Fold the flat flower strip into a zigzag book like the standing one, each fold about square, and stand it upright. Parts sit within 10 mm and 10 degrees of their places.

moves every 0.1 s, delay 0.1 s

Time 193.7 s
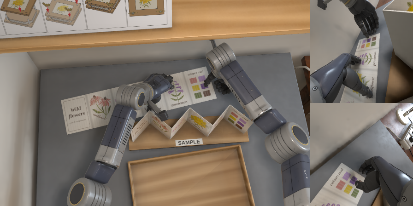C569 R551801382459591490588542523030t515524624i521569625m504569625r488571622l472573609e590747315 L505803371501600502435502424096t515512623i521395625m504393625r487393622l472396602e457759280

R498504498499500501500i500502501m500501500
Ri500503501
hold
Ri500504501m500502501
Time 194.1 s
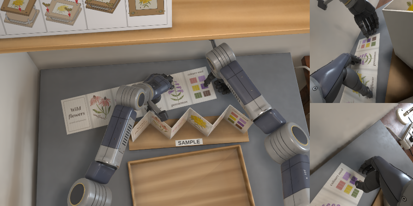C569 R551801382459591490588542523029t515524624i521568625m504569625r488571622l472573609e590747315 L505803371502600502435503424096t515513623i521395625m504393625r487393622l472396602e457759280

Ri500505501
R496503497
R492503496 Lm500501500
R489503495i501505501 Lt500499500
R490502495
R491500495498500501500
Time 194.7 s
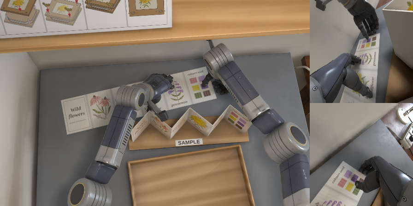C569 R548801382459591490588542523032t515524624i521570625m504571626r488571622l472573609e588747315 L505803371502600502435503424096t515513623i521395625m504394625r487393622l472396602e457759280

R491498495
R493493496499500501500m500497499
R495487498i499500500m500495499 Lt501498501m501500501
R494481498i499497500m500493499 Lm501499501
